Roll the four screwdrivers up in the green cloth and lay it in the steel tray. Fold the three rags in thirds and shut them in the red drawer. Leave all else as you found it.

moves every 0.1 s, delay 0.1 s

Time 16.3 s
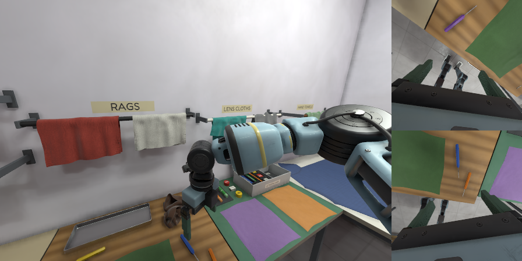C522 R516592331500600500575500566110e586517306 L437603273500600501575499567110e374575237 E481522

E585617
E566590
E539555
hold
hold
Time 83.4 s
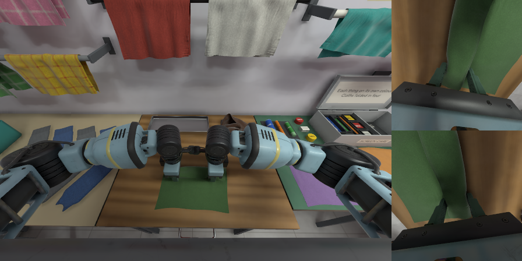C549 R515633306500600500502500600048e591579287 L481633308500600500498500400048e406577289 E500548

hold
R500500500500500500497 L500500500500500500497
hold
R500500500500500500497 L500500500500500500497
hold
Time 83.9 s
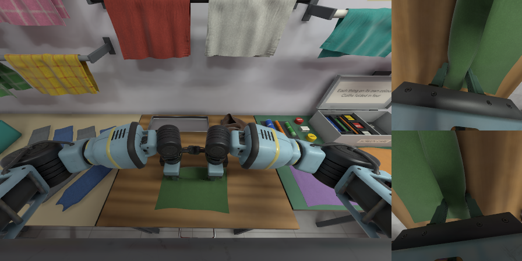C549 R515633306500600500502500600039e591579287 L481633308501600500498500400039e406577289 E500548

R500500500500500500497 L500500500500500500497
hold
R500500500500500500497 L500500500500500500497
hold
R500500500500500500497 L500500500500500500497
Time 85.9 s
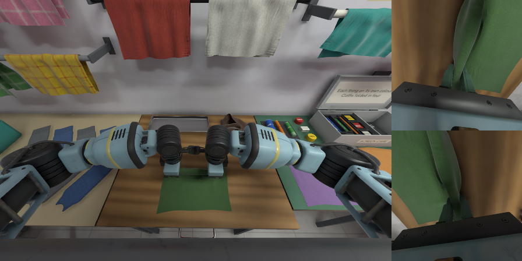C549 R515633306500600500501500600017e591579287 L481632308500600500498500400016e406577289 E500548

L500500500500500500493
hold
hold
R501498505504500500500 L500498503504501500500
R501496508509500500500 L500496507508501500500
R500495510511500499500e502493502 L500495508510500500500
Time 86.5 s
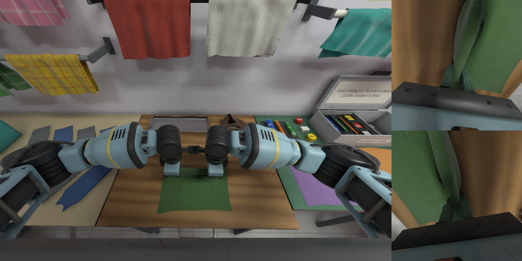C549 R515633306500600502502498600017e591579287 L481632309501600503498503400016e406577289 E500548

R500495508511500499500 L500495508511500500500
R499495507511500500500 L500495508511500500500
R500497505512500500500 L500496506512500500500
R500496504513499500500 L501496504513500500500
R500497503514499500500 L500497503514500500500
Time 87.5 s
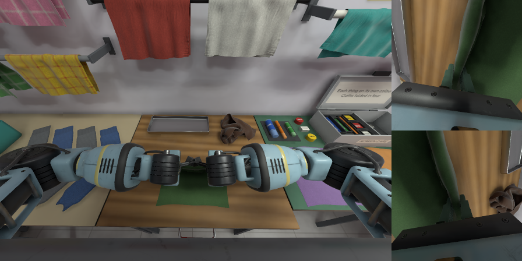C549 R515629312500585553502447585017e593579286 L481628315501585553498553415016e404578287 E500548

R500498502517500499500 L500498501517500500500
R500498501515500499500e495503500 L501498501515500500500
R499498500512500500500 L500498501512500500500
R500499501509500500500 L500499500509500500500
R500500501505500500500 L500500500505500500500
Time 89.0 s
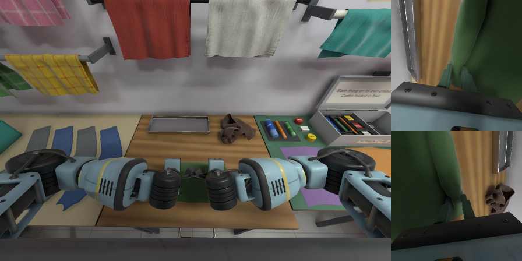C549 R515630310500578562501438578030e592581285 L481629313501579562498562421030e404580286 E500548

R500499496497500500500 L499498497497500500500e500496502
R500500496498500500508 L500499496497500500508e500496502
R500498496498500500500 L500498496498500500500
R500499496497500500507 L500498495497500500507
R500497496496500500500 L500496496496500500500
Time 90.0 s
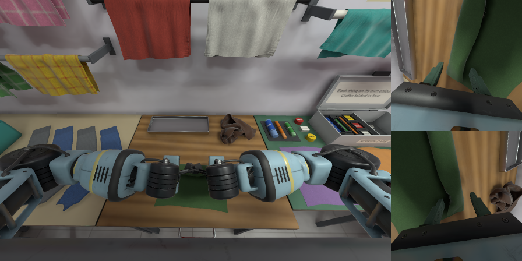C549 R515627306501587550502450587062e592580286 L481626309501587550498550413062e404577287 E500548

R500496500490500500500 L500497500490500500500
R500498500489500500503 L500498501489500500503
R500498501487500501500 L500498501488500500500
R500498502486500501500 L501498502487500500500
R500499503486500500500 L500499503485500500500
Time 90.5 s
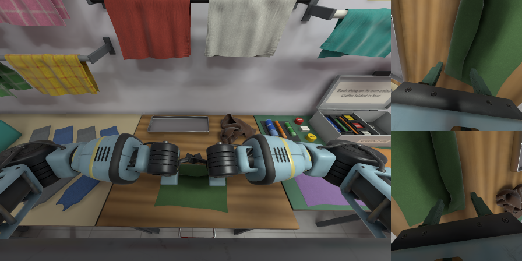C549 R515625306500595531502469595065e593576287 L481624308501595532498532405065e404575288 E500548

R500499503485500500500 L500500504484500500500
R499499504483500500500 L499500504484500500500
R499499505484500500500 L500499504484500500500
R500500503490500501500 L500499503490500500500
L500500501496500500500
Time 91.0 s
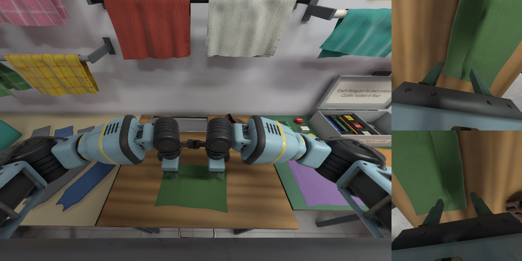C549 R515624308500600503502497600065e591575289 L481624310500600503498503400065e406574290 E500548

hold
L500500500
R500500497500500499493 L500500498501500500493
R500501481 L500501483e496500498
R499502464 L500502466e494503496
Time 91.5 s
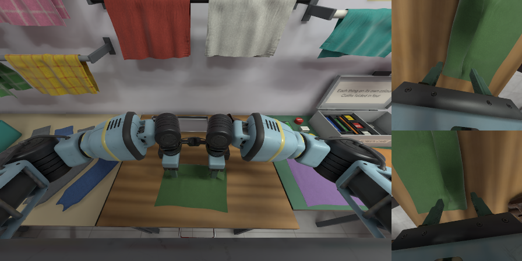C549 R515625307500600500502500600062e591575288 L481624310500600500498500400063e407574290 E500548

R499503459500500500493 L500502461500500500493e494506495
R500504462500500500500 L500503464
R500505468500500500493 L500505470500500500493
R499506472 L500506474
R499508475500500500493 L500507478499500500493
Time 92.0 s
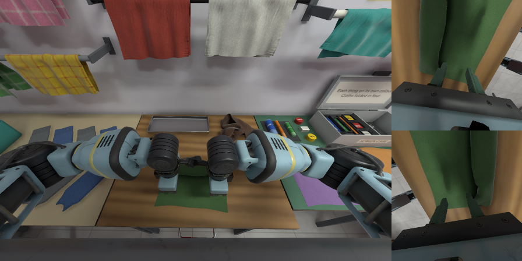C549 R515626289500600500502500600044e592580286 L481625293500600501498501400044e404577288 E500548

R499509478 L500508480
R499510482499500500493e498506497 L500510483500500500493
R499510486 L500510488
R499507492500500500493 L500507493500500500493
hold
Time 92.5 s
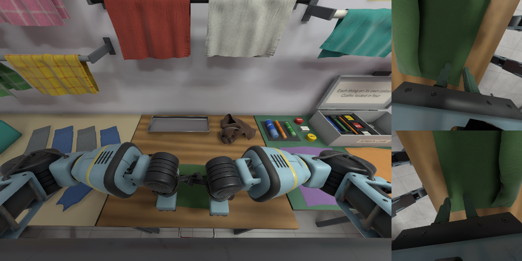C549 R514631278500600500502500600030e592584284 L481630283500600500498500400030e404581286 E500548

hold
hold
R500502500 L500502501
R500504500 L500504500
R501505500 L500505500499500500497
R501505500 L500505500
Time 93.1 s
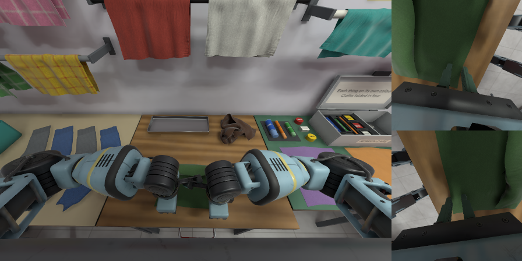C549 R514632277500600500502500600023e592585283 L481632282500600500498500400023e404582285 E500548

R500505500 L500505500
R500504500 L500504500
R500503500500500500497
R500503500500500500496 L500501500
hold
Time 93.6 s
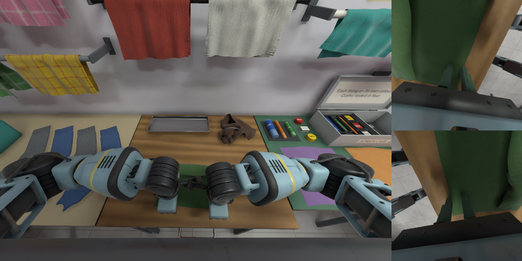C549 R514634277499600500502500600021e592586283 L481634282500600500498500400020e404583285 E500548

hold
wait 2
R500503501500500499497 L500501501500500500497
R500503502500500499492 L500501502500500500490
R501503503 L500501503500500500490
R501503503500500500497 L500501503500500500497
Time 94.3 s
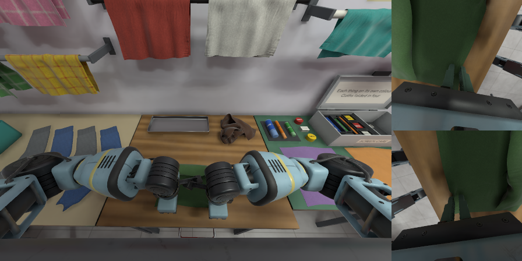C549 R514634277500600500502500600011e592585283 L481634283500600500498500400010e404583285 E500548

R501503503 L500501503
R501503503500501500495 L500501503500500501495
R501503503 L500501503
R501503503500500499500 L500501503
hold
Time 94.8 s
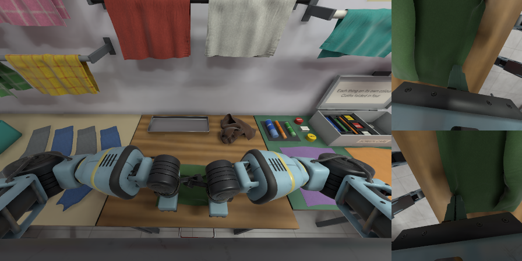C549 R514634278499600500502500600001e592585283 L481634284500600500498500400000e404582285 E500548

hold
hold
hold
hold
L499499501
L499497501
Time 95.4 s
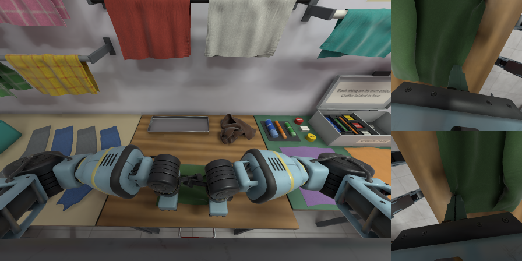C549 R514634279500600500502500600001e592585283 L481634284500600500498500400000e404582285 E500548

L500496501
L500497501500500500510
L500498501500500500507
L500499501
hold
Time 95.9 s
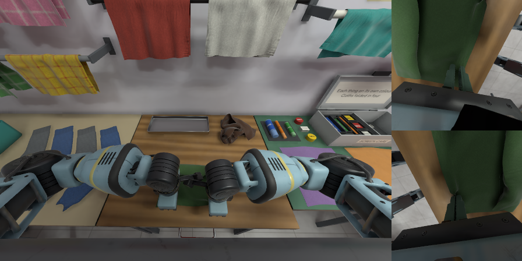C549 R514634279500600500502500600001e592585283 L481632284500600500498500400004e404582285 E500548

L500500501500500500510
L500500502
L500500503500500500519
L500501503
L500501503
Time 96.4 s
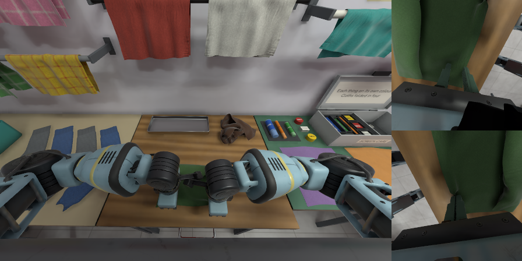C549 R514634279500600500502500600001e592585283 L481632285500600500498500400028e404581286 E500548

L500500502
hold
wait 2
L500501499
L500502498
L500502498
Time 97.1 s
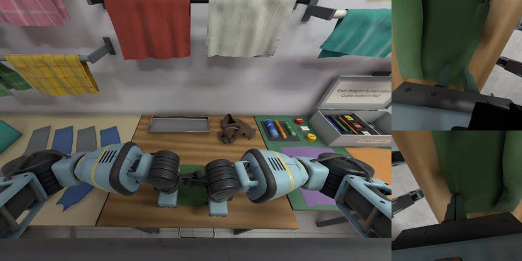C549 R514634279500600500502500600001e592585283 L481632286500600500498500400028e404581286 E500548

L500502498
L500503499
L500503500
L500503501
L500504500
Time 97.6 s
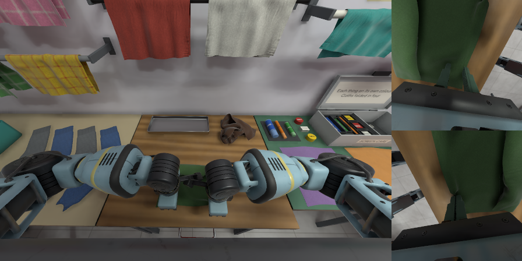C549 R514634279500600500502500600001e592585283 L481633285500600500498500400028e404582285 E500548

L500503500
hold
hold
L500503500500500500493
L500503501
hold
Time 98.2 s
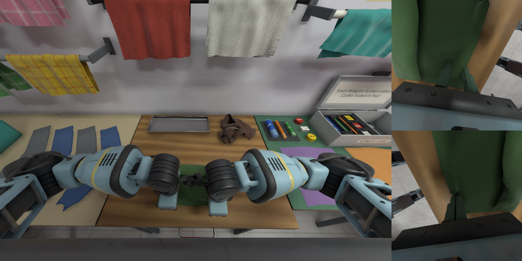C549 R514634279500600500502500600001e592585283 L481634285500600500498500400022e404582285 E500548

hold
L500503501500500500496
hold
L500503502500500500495
hold
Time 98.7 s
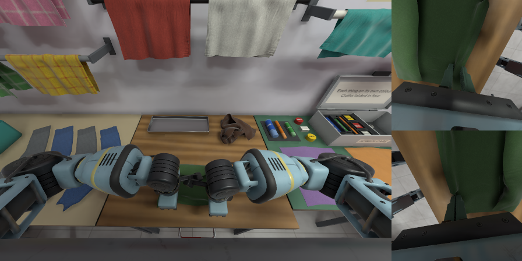C549 R514634279500600500502500600001e592585283 L481634285500600500498500400013e404582285 E500548

L500503502500499500496
L500503502
L499503502
L499503502500500500495
hold
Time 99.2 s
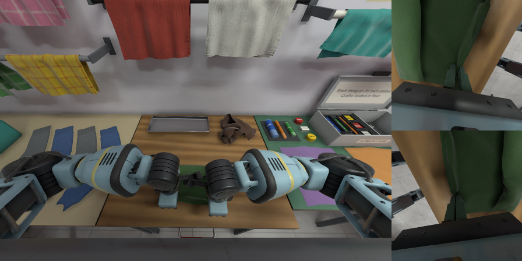C549 R514634279500600500502500600001e592585283 L481634286501600500498500400005e404582285 E500548

L500503502
hold
hold
hold
hold
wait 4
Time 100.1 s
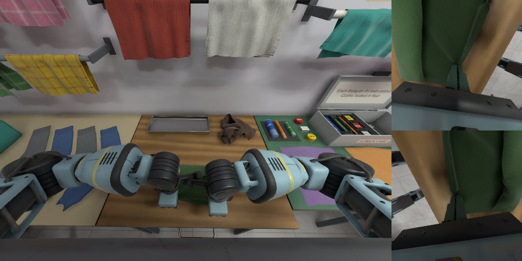C549 R514634279500600500502500600001e592585283 L481634286501600500498500400002e404582285 E500548

hold
hold
hold
hold
hold
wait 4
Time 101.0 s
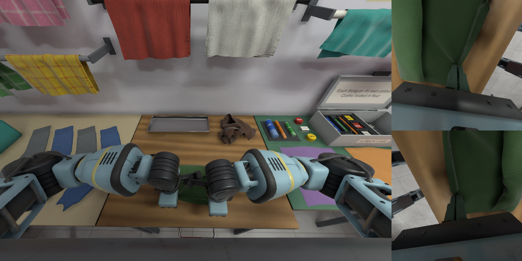C549 R514634279500600500502500600001e592585283 L481634286501600500498500400002e404582285 E500548

hold
hold
hold
hold
hold
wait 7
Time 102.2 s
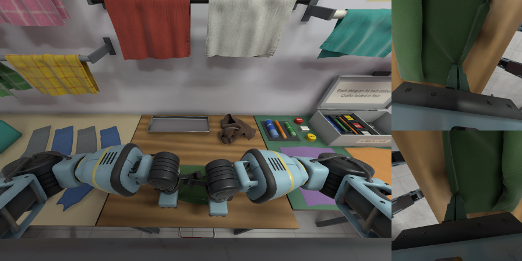C549 R514634279500600500502500600001e592585283 L481634286501600500498500400002e404582285 E500548

hold
hold
hold
hold
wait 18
R500496502 L499497502
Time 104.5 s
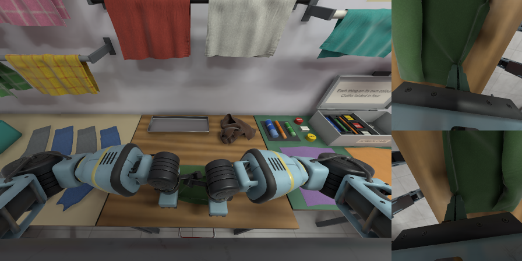C549 R514634279500600500502500600001e592585283 L481634286501600500498500400002e404582285 E500548

R500490503 L499491503
R500485504 L500486504
R500484505 L500485505
R500484506 L500486506
R500484508 L500487508
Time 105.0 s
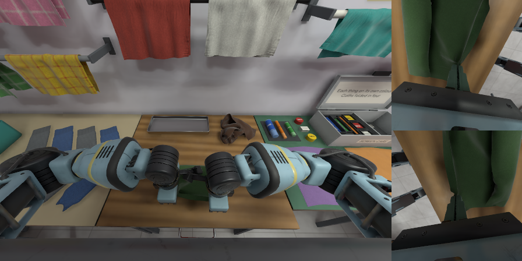C549 R514628281500600500502500600001e591583285 L481628288501600500498500400002e404580286 E500548

R500483510499500500500e501481508 L500486510499500501500e501488506
R500482513498500501500e502474511 L500485511498500500500e501487506
R500482516497500501500e502477509 L500484514497500500500
R500482518496500500500 L499486515496500500500
R500484521495500500500 L500488518495500500500
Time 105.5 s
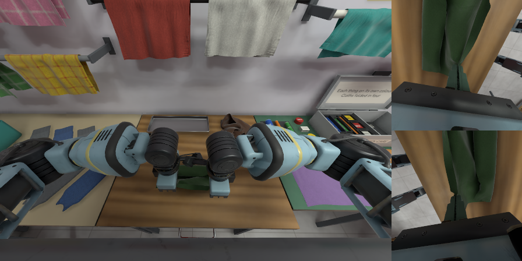C549 R514617289500600496502504600001e592571290 L481619295500600496498496400002e405573290 E500548

R500490521494500500500 L500493518494500500500
R500495522494500500500 L500496519494500500500
R500497523494500500500 L500499519494500500500
R501499524493500500500 L500500519494500500500
R501499524493501500500 L500500520494500500500
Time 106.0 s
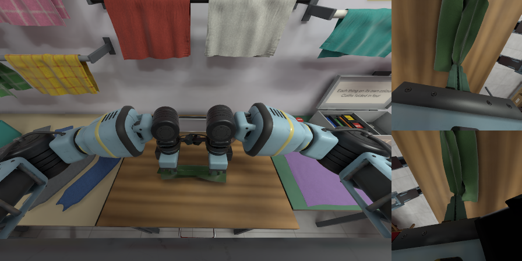C549 R514614299500599486502514599001e590569291 L481617304500599486498486401002e407571291 E500548

R500499524493501501500 L500500520493500500500
R500500523493500501500 L500501518493500500500
R500503521493500500500 L499503517493500500500
R500505519494500500500 L499505515494500500500
R501509517494500500500 L500507514494500501500
